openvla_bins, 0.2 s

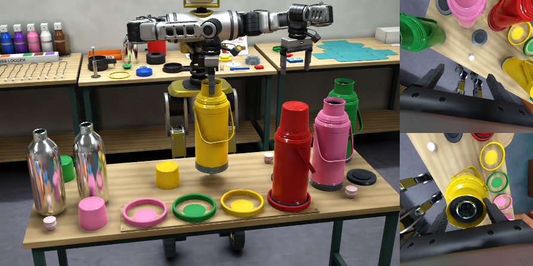R 41 -165 1792, 1 91 41, -1 41 -91, 75. L 356 -239 1887, 1 91 41, -89 20 -41, 97. Base. Camera 973, -1 -91 -41

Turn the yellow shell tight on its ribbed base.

106 119 122 127 56 96 150 128 128 128 128 128 128 226 128 128 128
